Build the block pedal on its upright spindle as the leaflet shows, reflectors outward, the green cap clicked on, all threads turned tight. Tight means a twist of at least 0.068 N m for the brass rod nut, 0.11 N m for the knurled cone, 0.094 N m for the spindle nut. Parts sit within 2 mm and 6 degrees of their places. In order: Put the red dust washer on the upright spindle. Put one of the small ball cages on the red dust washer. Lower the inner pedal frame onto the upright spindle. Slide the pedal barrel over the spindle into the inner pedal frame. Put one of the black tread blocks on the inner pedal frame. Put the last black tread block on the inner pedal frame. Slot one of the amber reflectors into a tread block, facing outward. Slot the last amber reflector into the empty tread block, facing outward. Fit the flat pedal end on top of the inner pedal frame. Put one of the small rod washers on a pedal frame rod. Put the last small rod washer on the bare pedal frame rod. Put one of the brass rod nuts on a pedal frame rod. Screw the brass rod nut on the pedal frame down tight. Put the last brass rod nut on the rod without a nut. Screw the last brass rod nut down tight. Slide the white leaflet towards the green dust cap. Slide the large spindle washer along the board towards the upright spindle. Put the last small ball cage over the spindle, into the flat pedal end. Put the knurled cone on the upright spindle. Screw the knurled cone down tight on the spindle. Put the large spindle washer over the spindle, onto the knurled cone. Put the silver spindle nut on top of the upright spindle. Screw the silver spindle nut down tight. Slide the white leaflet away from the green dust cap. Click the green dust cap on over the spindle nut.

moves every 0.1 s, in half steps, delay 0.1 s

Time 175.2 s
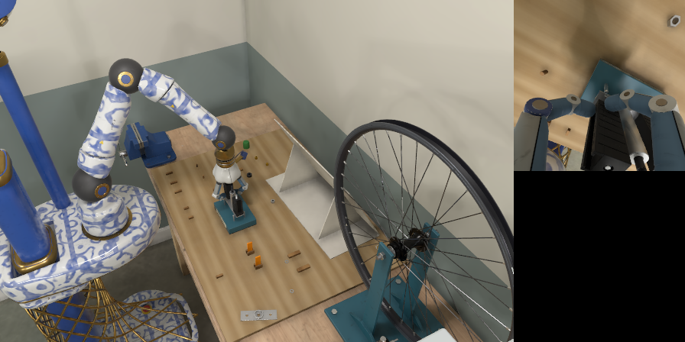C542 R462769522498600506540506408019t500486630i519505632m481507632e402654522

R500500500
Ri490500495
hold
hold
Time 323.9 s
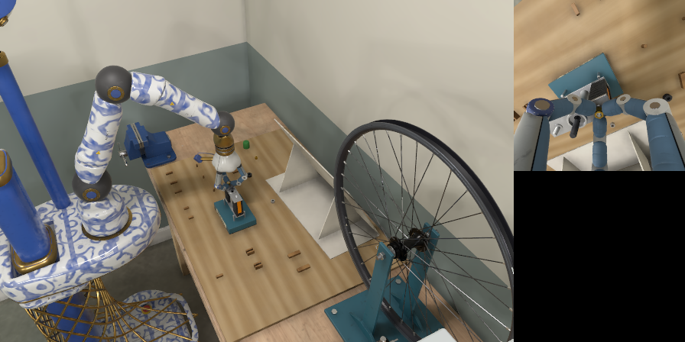C542 R464756520500600500545500589011t500486632i511506632m489507632e400647498

R500500500500436500500
R500500500500476500500
hold
hold
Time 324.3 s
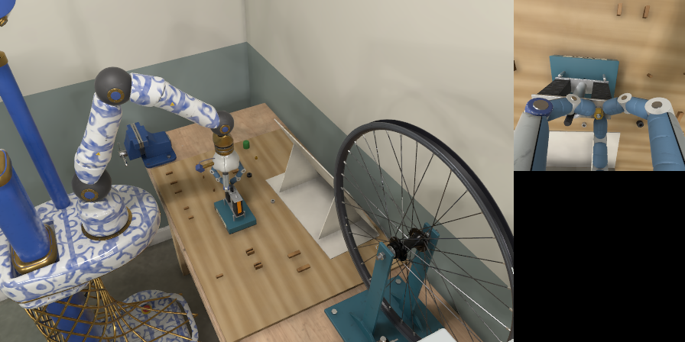C542 R463756520500600500499500600013t500486631i513506632m488509632e401647497

R504502500500504500500t500501501i497500500m501498500
R504502500500506500500t500504501i495499500m503497500
R504502502500508500500
R502502501502516501500t500503501i496498500m504497500
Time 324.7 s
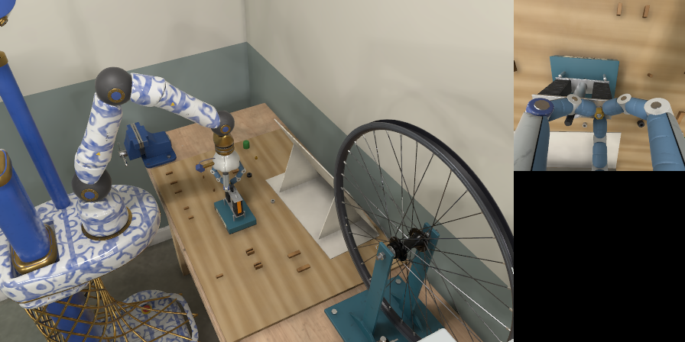C542 R463756520500600500501500600009t500488632i510506633m489507632e401647497

R502502501500548500500t500499500i499499499m501499499
R502502501500582500500t500501499i496497497m503497497
R502502501500602500500t500503497i493496494m505496495
R501502498500606500500t500505497i493497495
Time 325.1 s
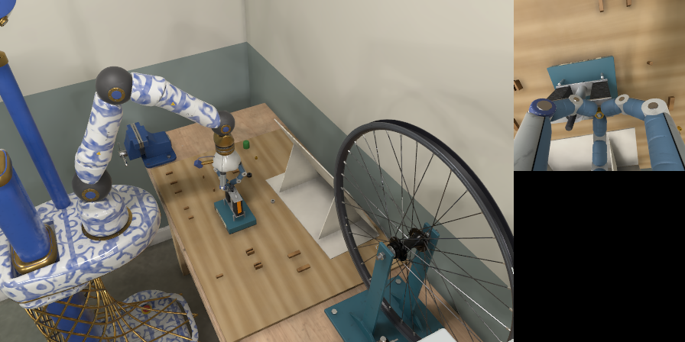C542 R464756520499600500532500595007t500488632i510505633m490506632e401647498

R500500500498604499500
R500500500498596499500
R500500500500562500500
hold
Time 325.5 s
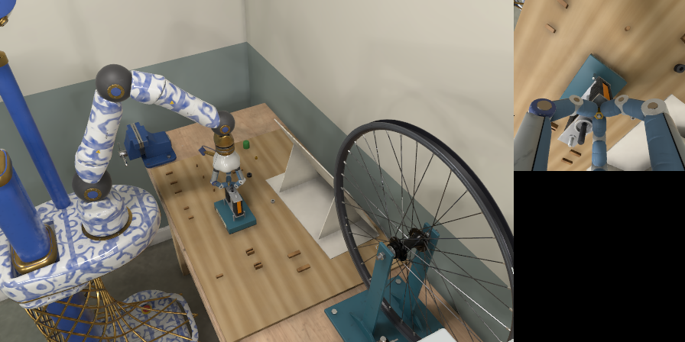C542 R464756520500600500588500548006t500489632i509505632m490506632e400647501

R501500498500504500500
Rt500504497i494498496m504497497
Ri494497496m505496497
Rt500503498i495498497m504497498
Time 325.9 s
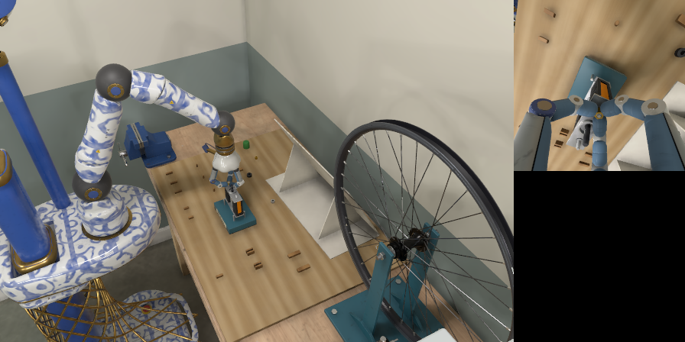C542 R464756520500600500592500538006t500489632i510505632m490506632e400647501

R500500500500496500500t500501499i498499499m501499499
R501502498500488500500t500499500i501500500m499500500
R501502498502454501500t500498500i501501500m499501500
R500500500502416501500t500498500i502501500m498501500
